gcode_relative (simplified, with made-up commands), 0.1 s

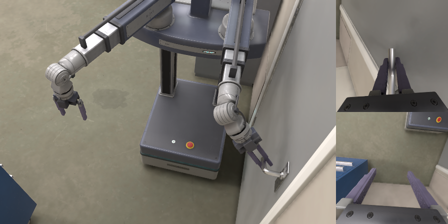R 529 -385 885, 0 0 -100, 0 100 0, 80. L 602 350 960, 23 69 -68, -54 68 50, 16. Camera 1156 152 1974, -55 -14 -82, -24 97 0

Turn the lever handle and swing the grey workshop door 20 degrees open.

T2 G91 G1 X-1.3 Y-8.8 Z0.0 A0.0 B-0.1 C-0.7 S0.3
